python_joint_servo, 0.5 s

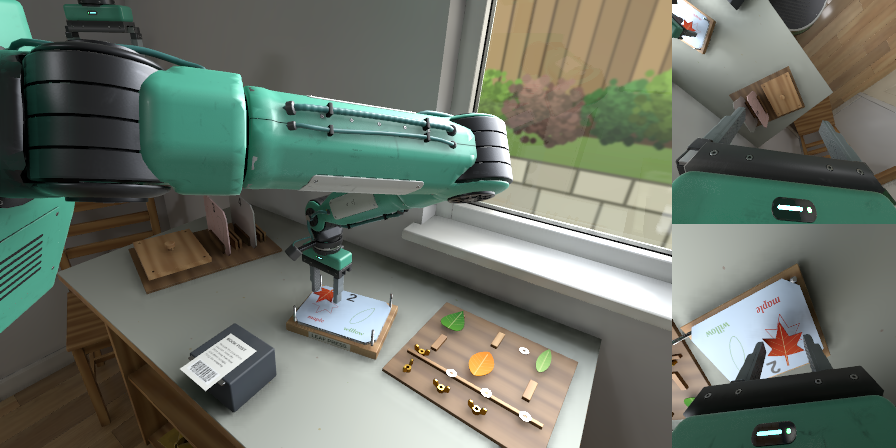R joints 67 69 -103 102 -107 59 -102, 478 -436 71, 0 0 -100, 64 77 0, 56. L joints 114 16 -93 80 112 -97 65, 605 18 541, 0 0 -100, 0 100 0, 110. Torso joints 821. Base. Camera -252 -444 614, 90 -1 -45, -1 -100 1
right.servo_j([1.174, 1.208, -1.791, 1.788, -1.875, 1.029, -1.772])
right.gripper.move(0.056)
left.servo_j([1.982, 0.285, -1.621, 1.401, 1.948, -1.702, 1.131])
left.gripper.move(0.110)
torso.move(0.821)
base.move(0.000, 0.000, 0.000)

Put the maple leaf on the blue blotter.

right.servo_j([1.188, 1.191, -1.833, 1.767, -1.873, 1.000, -1.761])
right.gripper.move(0.055)
left.servo_j([1.982, 0.284, -1.621, 1.397, 1.948, -1.703, 1.129])
